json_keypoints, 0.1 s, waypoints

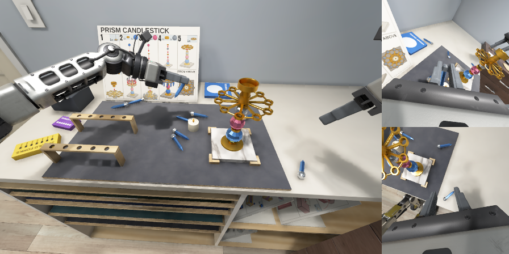R 407 -296 190, 36 23 -90, 52 -85 0, 42. L 587 55 172, 26 -89 -38, -89 -37 26, 18. Base. Head 3 44. Camera 122 5 411, 72 4 -69, 6 -100 0
{"right": {"points": [364.0, -322.8, 298.9, 391.3, -269.4, 190.4, 423.7, -322.1, 190.3]}, "left": {"points": [556.6, 161.6, 218.3, 570.4, 48.1, 177.3, 604.0, 62.0, 167.4]}, "base": [0.0, 0.0, 0.000], "head": [0.058, 0.766]}

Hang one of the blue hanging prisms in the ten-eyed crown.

{"right": {"points": [364.8, -322.6, 298.6, 391.0, -268.6, 190.0, 424.6, -321.8, 189.9]}, "left": {"points": [541.5, 128.3, 226.2, 535.8, 7.7, 220.0, 564.5, 10.2, 213.7]}, "head": [0.044, 0.769]}
